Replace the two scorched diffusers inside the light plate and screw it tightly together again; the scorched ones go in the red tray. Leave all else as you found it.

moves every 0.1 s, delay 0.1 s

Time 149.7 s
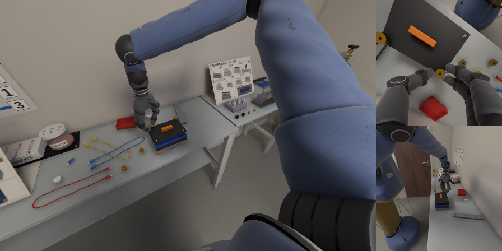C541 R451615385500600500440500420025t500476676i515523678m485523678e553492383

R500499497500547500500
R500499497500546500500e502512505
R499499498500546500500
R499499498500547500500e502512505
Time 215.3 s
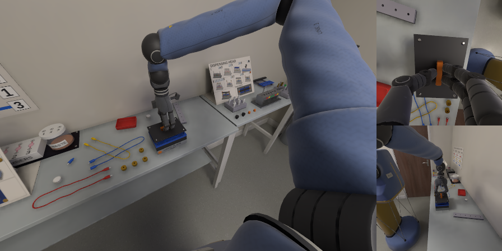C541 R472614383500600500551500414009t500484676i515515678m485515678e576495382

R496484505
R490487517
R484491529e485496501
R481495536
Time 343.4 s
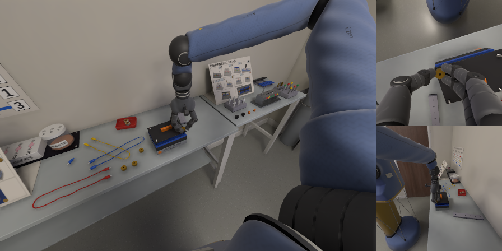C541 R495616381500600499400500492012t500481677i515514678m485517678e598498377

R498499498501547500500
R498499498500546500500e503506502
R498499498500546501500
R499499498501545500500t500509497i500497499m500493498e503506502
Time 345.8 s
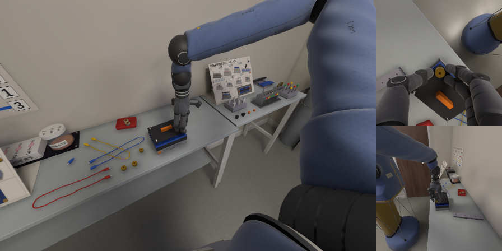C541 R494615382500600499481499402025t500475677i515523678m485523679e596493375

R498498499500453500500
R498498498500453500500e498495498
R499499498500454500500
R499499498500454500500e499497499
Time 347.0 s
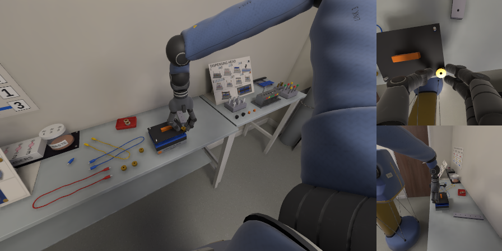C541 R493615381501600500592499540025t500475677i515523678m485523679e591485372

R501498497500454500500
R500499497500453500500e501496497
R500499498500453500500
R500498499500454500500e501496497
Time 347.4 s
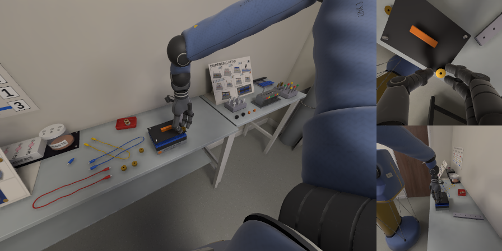C541 R493615381500600501543499590025t500475677i515523678m485523679e591482371

R500498499500466500500
R500499498500485500500
hold
hold
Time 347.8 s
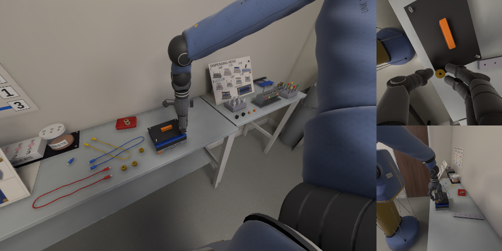C541 R494615381500600501495499600025t500475677i515523678m485523679e591480370

hold
hold
R499499499500501500500t500506500i500495500m500494500e503507503
R500501499500502500500e505512506
R500501499500502500500t500506500m500494500e506514507
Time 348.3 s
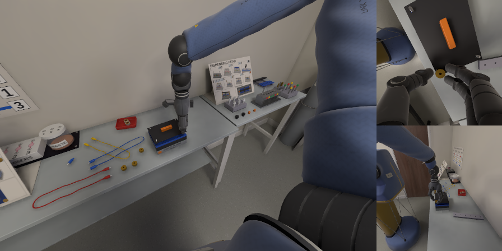C541 R494615381500600501496499600024t500476677i515522678m485522679e591481370

R499499499500502500500t500506500i500495500m500499499e506513506
R499499498500503500500t500500499i500495500e504508503
R499499498500506500500t500500499i500495500e502505502
R499499499500521500500t500504498i500499499m500497499
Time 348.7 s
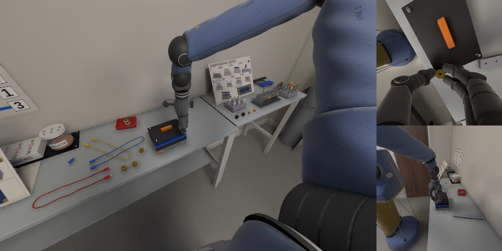C541 R494616380499600500499500600015t500481677i515517678m485520679e593485372

R499499499500537500500t500508498i500498498m500494498
R499499499500545499500t500511497i500496498m500491498e501507504
R499499499501546499500i500494498m500490497
R499499499501546500500t500511496i500493498m500490497e502507503
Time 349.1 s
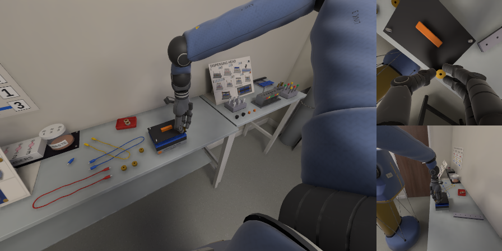C541 R493616381500600500547500589013t500482677i515516678m485520678e593487373

R499499500500546500500
R500499499500546500500e503507503
R500499499500546500500
R500499499500547500500e503508503
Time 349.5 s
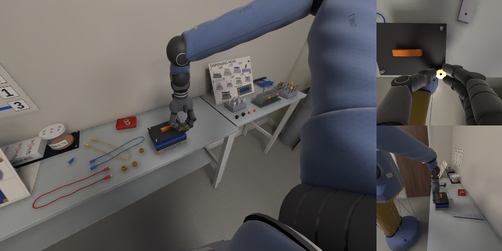C541 R493616381501600500593499537012t500483677i515516678m485519678e593489374

R500499499501547500500
R500499498501546500500
R500499498500546500500e504508502
R500499498500546500500
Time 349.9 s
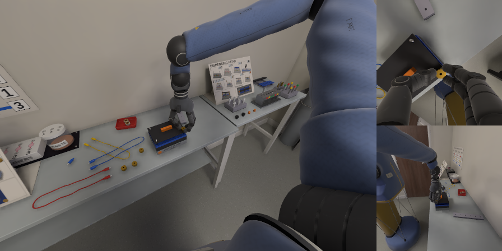C541 R493616382500600500594500466012t500482677i515516678m485519678e594493376

R499499498500546500500e503507502
R499499498500545500500e502500500
R499499498500544500500e501500500
R499499497500545500500
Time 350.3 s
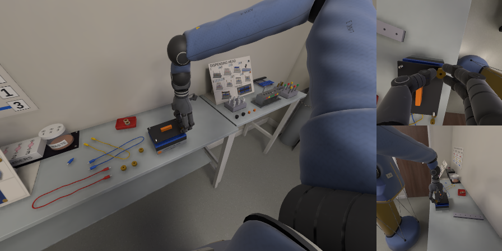C541 R494616382500600500550499413012t500482677i515516678m485519678e595493375

R499499497500546500500e505507502
R499499498500535500500
R498499498500516500500
hold
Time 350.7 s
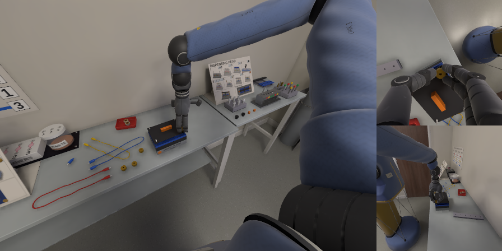C541 R494616382500600499488499401012t500482677i515515678m485519678e596495376

hold
R499499499500500500500
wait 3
R500499499500500500500
hold
hold
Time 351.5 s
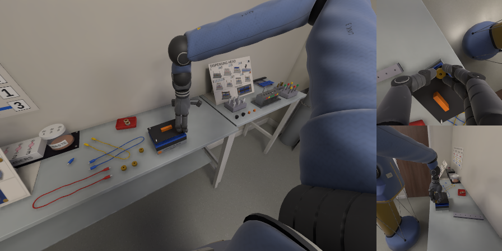C541 R495616382501600499484499401012t500482677i515515678m485519678e596495376

hold
Rt500509497
R498499498t500504499i500497499m500495499
R497499498t500499500i500501500m500501500
R497499498500499501500t500499500i500502500m500502500
Rt500498500i500503500m500503500
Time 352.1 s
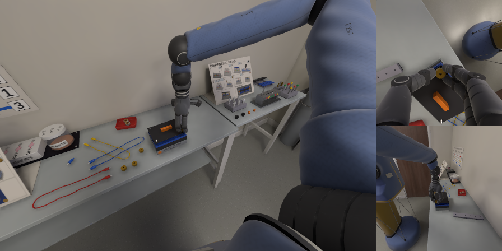C541 R494616382500600499484499401015t500481677i515516678m485520679e596495376

Rt500497500i500504500m500504500
Rt500492499i500510500m500508500
Rt500491499i500510500m500505500
Rt500495500
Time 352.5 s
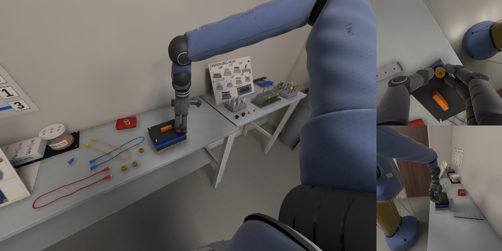C541 R494616382500600499485499401026t500475677i515522678m485525679e596496376

Ri500502500
hold
hold
hold
R499498499
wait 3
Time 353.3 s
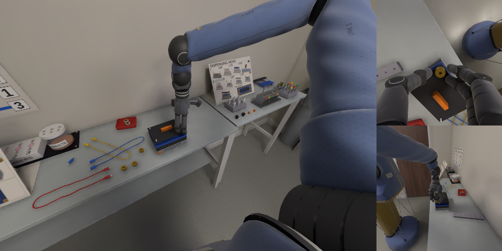C541 R494616382500600499485499401032t500472677i515527678m485527679e596495376

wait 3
R500498499
hold
hold
R500498498
R500491498
R497483498
R488480492501496499500
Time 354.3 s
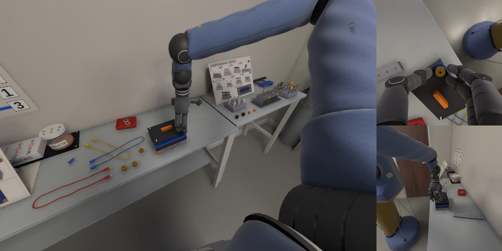C541 R494613382500600499485499401032t500472677i515527678m485527679e597495376

R476482484500492499500e478486501
R464489477500490500500e467487504
R457496473500490500500e459491507
R455499471500490500500e455494508
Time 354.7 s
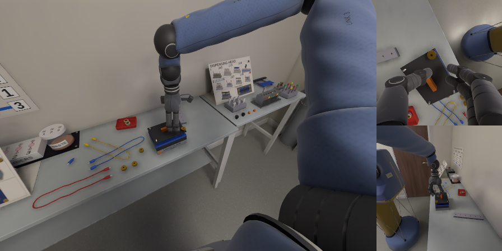C541 R482608375500600500497500400032t500472677i515527678m485527679e587489376

R455499471500490500500e455495507
R455498471500490501500e455496505
R455499471499490501500e454497503
R455499471499490501500e453497501
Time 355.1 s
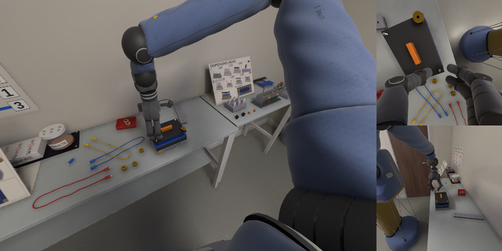C541 R462608362501600500512500401032t500472677i515527678m485527679e565485378

R455499471500489501500e453498499
R455500471500489501500e453500498
R458505472500489501500e454503498
R469521480500489501500e462513503
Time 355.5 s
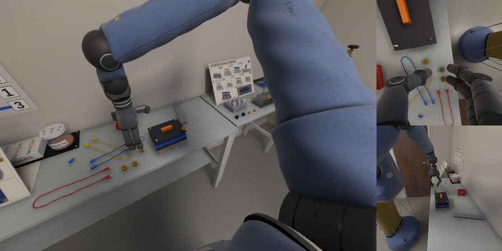C541 R443608350501600500529499404032t500472677i515527678m485527679e543483377

R482538488500489500500e471524509
R493546495500489501500e480530512
R499545498500490501500e488529512
R501534498500493501500e492523509
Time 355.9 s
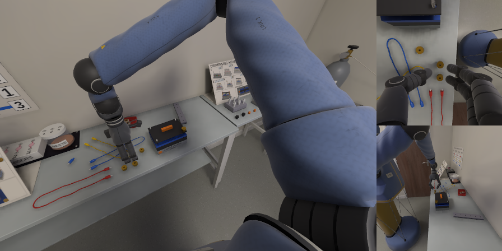C541 R436625346501600500545499411032t500472677i515527678m485527679e528490380

R501522498500496501500
R500509499
R500502499
hold
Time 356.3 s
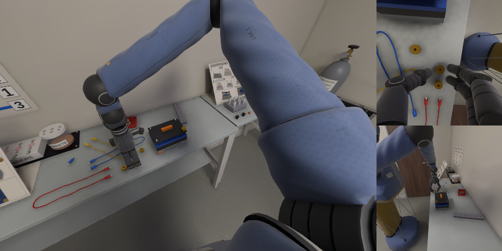C541 R436634345500600499549499413032t500472677i515527678m485527679e525497382

hold
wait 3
R500505499
R500511499
R500513499
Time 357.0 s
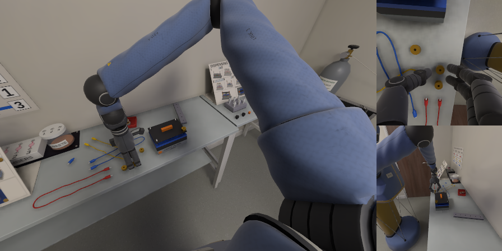C541 R436635346500600499549499413032t500472677i515527678m485527679e525498383

R499511499
R499506498
R500501498
hold
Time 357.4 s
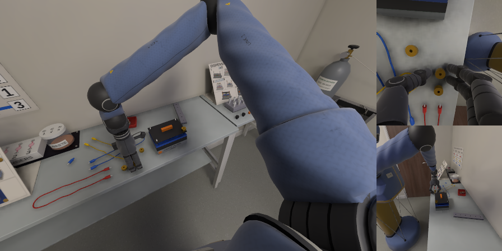C541 R436640345500600499549499413032t500472677i515527678m485527679e523502384

Rt500505499i500496500m500495499
R499499499t500506499m500494499
Rt500506500i500495500m500494500
Rt500504500i500495500m500495500
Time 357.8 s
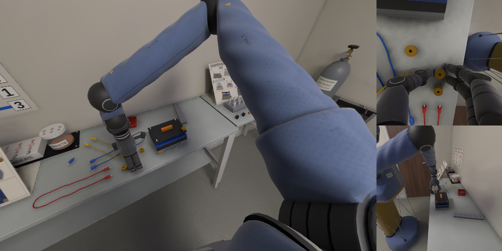C541 R436640346500600499549499413026t500475676i515524678m485523678e523502384

Rt500504500i500495500m500496500
Rt500505500i500495500m500495500
Rt500500501i500495500m500495500
Rt500499500i500495500m500500499
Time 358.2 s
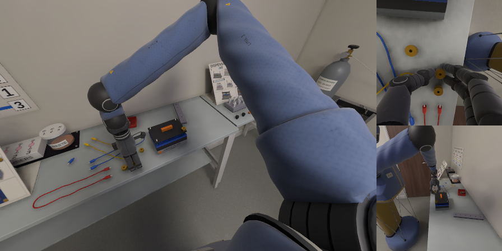C541 R436640346500600499549499413017t500480677i515519678m485519678e523502384

Ri500495500m500500499
Rt500503499i500500499m500498499
Rt500508498i500498499m500494499
Rt500512496i500496498m500492498
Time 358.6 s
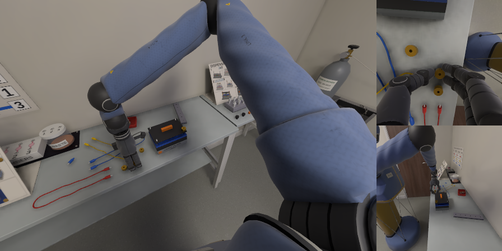C541 R436640346500600499549499413016t500478677i515515678m485519678e523502384

Ri500494498m500491498
Rm500491497
Ri500493498
Rm500490497
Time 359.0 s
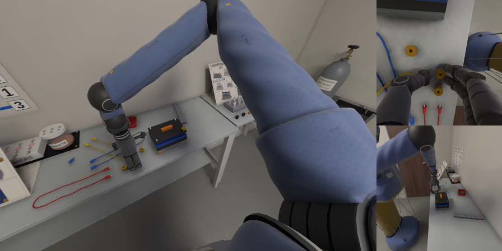C541 R436640346500600499549499413013t500481676i515515678m485518678e523502384

hold
Rm500490496
Rt500510496
Ri500493497
R499494499500499500500m500490496
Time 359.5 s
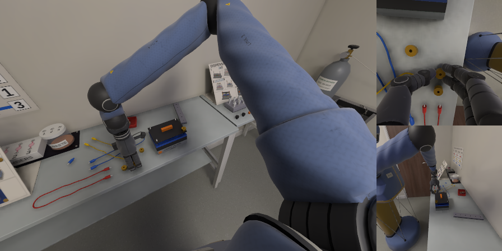C541 R436640346500600499549499413012t500481676i515515678m485518678e523502384

R499487499500497500500t500511496m500489496
R500481499500489500500e504484494
R500476499500480499500
R499469499501473500500t500512495i500493497
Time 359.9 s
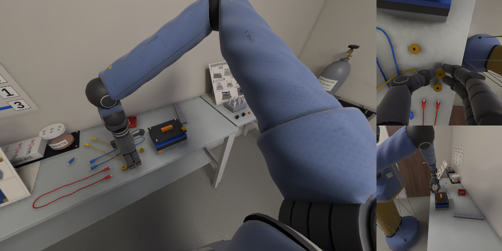C541 R436635345500600499556499417012t500481676i515515677m485517678e524498382

R499465499500469500500m500488495
R500463499500467499500
R500463499500466500500e510470485
R500466502500466500500e511472485
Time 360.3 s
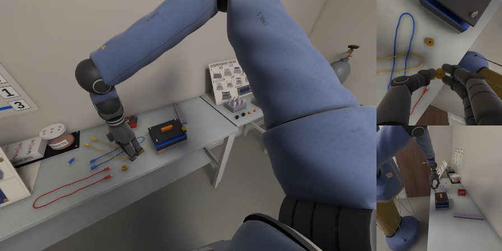C541 R436621346501600500587500451012t500481676i515515677m485517678e528486377

R502471506500466499500e512478488
R506479514500466499500e515484492
R510487522500467500500e517489495
R512494528500467500500e518493498
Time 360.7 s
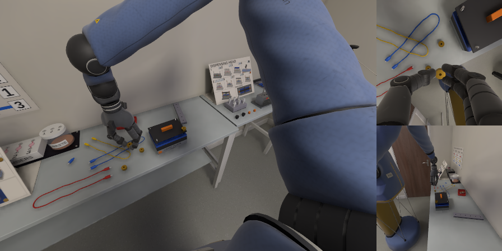C541 R438608349501600500600499502012t500481676i515515677m485517678e533474371

R513498531500466500500e517496499
R514499531500466500500e516497499
R514499531500466500500
R514498532501466500500
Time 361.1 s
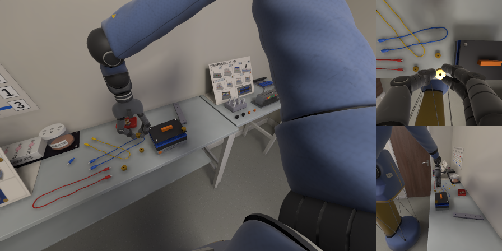C541 R444607363500600500586500551012t500481676i515515677m485517678e541471370

R514499532501467499500
R513499532501468500500
R512500529501471500500e516510508
R509501518501478500500e511513510
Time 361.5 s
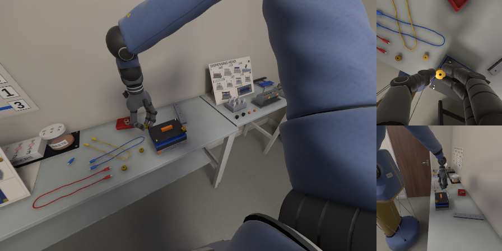C541 R450607378500600500550500587012t500481676i515515677m485517678e548470369

R504503507500485499500
hold
R498499498501498500500
R499498498
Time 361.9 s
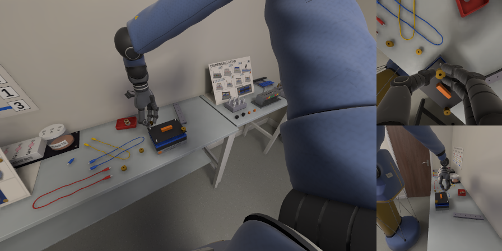C541 R452609383500600500527500596012t500481676i515515677m485517678e550473371

hold
hold
hold
hold
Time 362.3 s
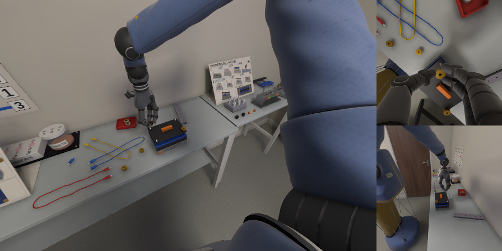C541 R452609383500600501527499596012t500481676i515515677m485517678e550473371

R499499499
R498501499
R497503500
R496503500
R496502500
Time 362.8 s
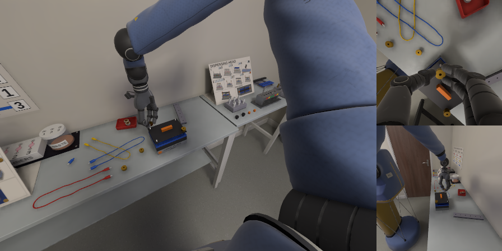C541 R452610383500600501527499596012t500481676i515515677m485517678e549474372

R497502500
R497503500
R497503500
R498503500t500511496m500487495
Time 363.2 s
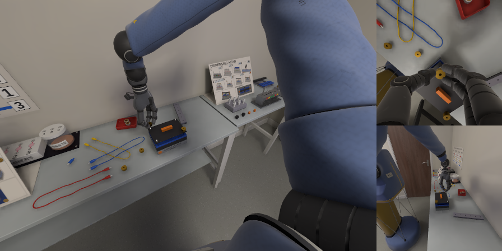C541 R450612384500600501527499596012t500481676i515515677m485517678e548475373

R499504499
R499503498
R499502498
R499502499
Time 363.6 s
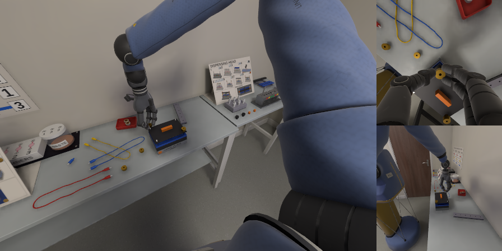C541 R450614384500600501527499596012t500481676i515514677m485517678e547476373

R500503499
R500503499
R500502499
R500502499
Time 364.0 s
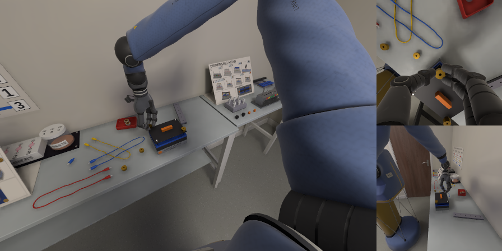C541 R450615384500600501527499596012t500481677i515514677m485517678e546477374

R500502499
R500498499
hold
hold
